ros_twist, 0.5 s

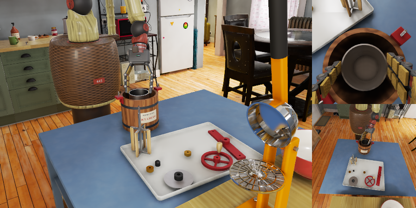R 485 83 1022, 36 -27 -89, -62 -78 -2, 89. Base. Camera 1517 -452 1435, -79 48 -38, 53 85 -3

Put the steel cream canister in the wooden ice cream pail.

twist: {linear: {x: -0.001, y: 0.000, z: -0.022}, angular: {x: 0.01, y: -0.02, z: 0.00}}
gripper: {position: 0.079}
cmd_vel: {linear: {x: 0.000, y: 0.000}, angular: {z: 0.000}}
